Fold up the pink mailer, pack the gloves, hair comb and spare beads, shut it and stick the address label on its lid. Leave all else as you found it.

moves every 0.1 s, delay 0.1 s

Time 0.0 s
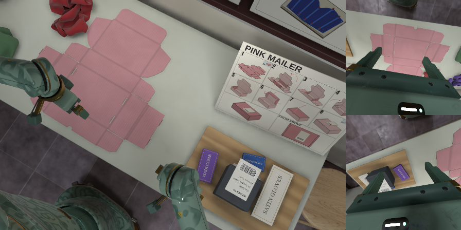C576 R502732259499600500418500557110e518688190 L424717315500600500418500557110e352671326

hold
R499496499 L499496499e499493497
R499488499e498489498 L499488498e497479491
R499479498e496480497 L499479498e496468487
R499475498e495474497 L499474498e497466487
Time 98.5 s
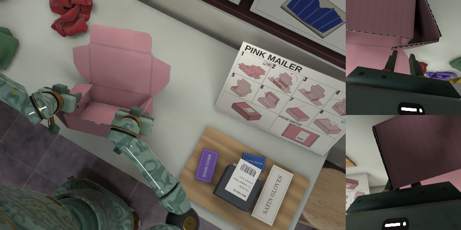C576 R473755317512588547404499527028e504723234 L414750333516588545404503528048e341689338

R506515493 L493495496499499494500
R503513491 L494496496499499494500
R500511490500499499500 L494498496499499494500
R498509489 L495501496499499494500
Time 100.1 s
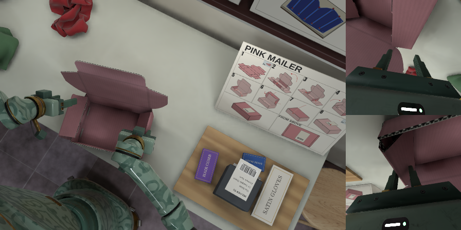C576 R472768305512587547403500524028e506731221 L409751328536584541407528523058e325696338

hold
R501505501
R502507503500499500500
R502509503
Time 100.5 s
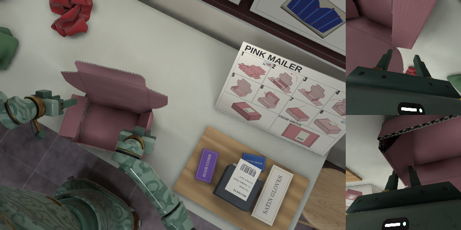C576 R472769306511587547403500524028e506731221 L409751328536584541407528523058e325696338

R502511501
R502512500499500499507
R502513500499500500490
R503513499 L501500500
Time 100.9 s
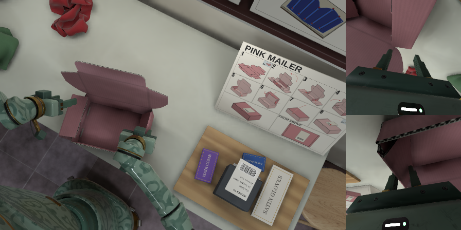C576 R473771306511587548403500523027e506732220 L409751328536584541407528523058e325696338

R505515499498500500490
R506516499498500499490
R508517499498501499490
hold
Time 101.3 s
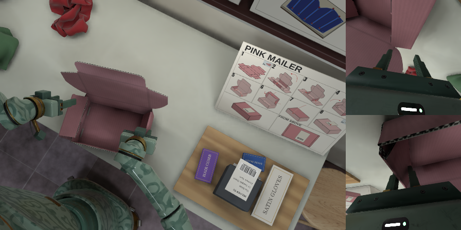C576 R473771306510586550403499522024e506732219 L409751328536584541407528523058e325696338

hold
R507516499
R507516499497500498490
hold
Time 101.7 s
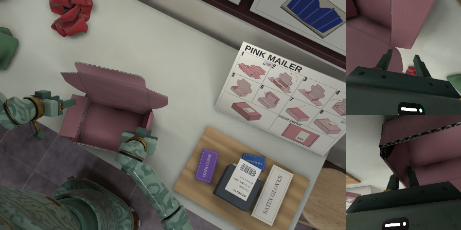C576 R473772306510586550403498523022e506733218 L409751328536584541407528523058e325696338

hold
hold
R506514499496501499490
hold
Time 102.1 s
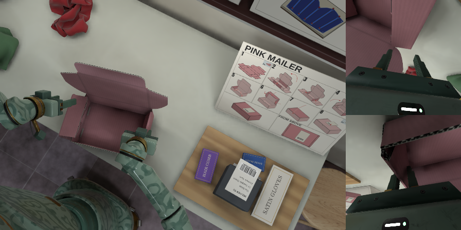C576 R474772306510586550403498523019e506733218 L409751328536584541407528523058e325696338

hold
hold
hold
hold
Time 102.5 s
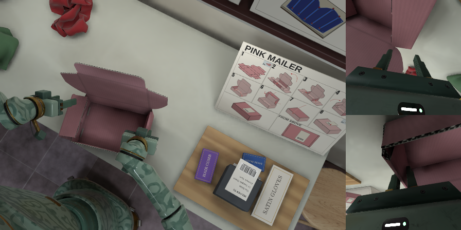C576 R474772306510587549403498523017e506733219 L409751328536584541407528523058e325696338

R504512499498500499490
hold
R504511499498500499493
R503511500498500499493
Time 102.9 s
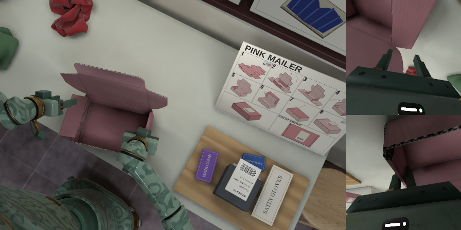C576 R474773306510587549403499523012e506733218 L409751328536584541407528523058e325696338

R502511500498500499494
R502510500498500499495
R501510500498500500495
R501510500
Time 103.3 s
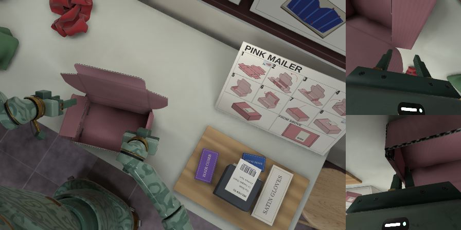C576 R475773306512587549403500523009e506733218 L409751328536584541407528523058e325696338

R501511500498500501497
R501513500
R502516500
R502520500
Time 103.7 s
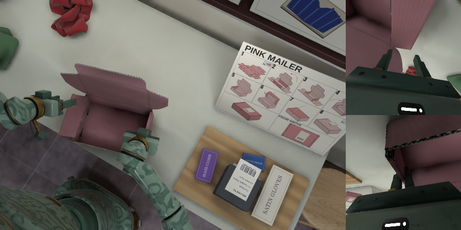C576 R475773306511587549403500523008e506733218 L409751328536584541407528523058e325696338

R502524500
R502525501498500500506
R501521501
R500517500499500501500
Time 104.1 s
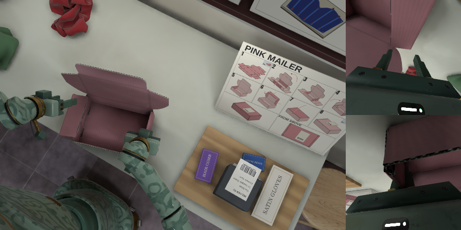C576 R476778306512587548403501523009e505735218 L409751328535584541407528523058e325696338

R499515499
R500517499
R500518500
R500518500
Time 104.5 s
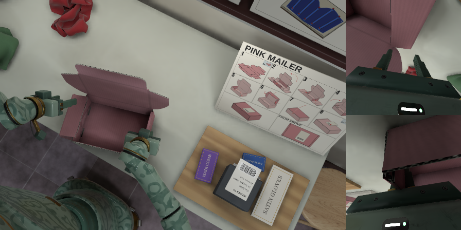C576 R476779306511588547403500523009e505735218 L409751328536584541407528523058e325696338

hold
hold
hold
hold
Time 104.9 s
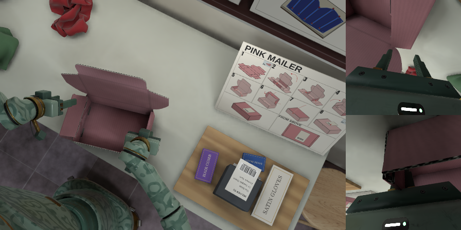C576 R476780305511588546403500523009e505735218 L409751328536584541407528523058e325696338

hold
hold
hold
hold
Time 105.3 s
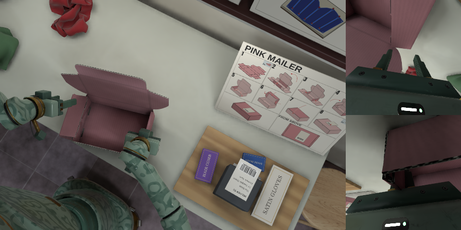C576 R476780305511588546403500523009e505735218 L409751328536584541407528523058e325696338

R500518500501500500508
R499519501
R499519501
hold
